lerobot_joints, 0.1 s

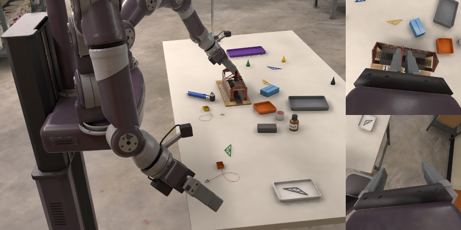R joints 70 19 19 129 90 40 -8, 302 -435 1060, 67 5 -74, 41 -85 32, 94. L joints 53 59 26 61 81 29 59, 496 581 911, 65 5 -76, 7 -100 0, 15. Torso joints 802. Base. Camera 272 -1141 1660, -3 87 -49, 100 0 -6
{"right_j1.pos": 70.5, "right_j2.pos": 18.9, "right_j3.pos": 18.8, "right_j4.pos": 128.7, "right_j5.pos": 89.9, "right_j6.pos": 40.5, "right_j7.pos": -7.9, "right_grip.pos": 100, "left_j1.pos": 52.6, "left_j2.pos": 59.2, "left_j3.pos": 25.7, "left_j4.pos": 60.7, "left_j5.pos": 81.4, "left_j6.pos": 29.2, "left_j7.pos": 59.0, "left_grip.pos": 16, "t1.pos": 802.2, "forward.pos": 0.0, "left.pos": 0.0, "turn_left.pos": 0.0}

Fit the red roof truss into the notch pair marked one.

{"right_j1.pos": 70.5, "right_j2.pos": 18.9, "right_j3.pos": 18.8, "right_j4.pos": 128.7, "right_j5.pos": 89.9, "right_j6.pos": 40.4, "right_j7.pos": -7.9, "right_grip.pos": 100, "left_j1.pos": 52.6, "left_j2.pos": 59.7, "left_j3.pos": 25.8, "left_j4.pos": 60.3, "left_j5.pos": 81.6, "left_j6.pos": 29.2, "left_j7.pos": 58.8, "left_grip.pos": 16, "t1.pos": 802.1, "forward.pos": 0.0, "left.pos": -0.1, "turn_left.pos": 0.0}
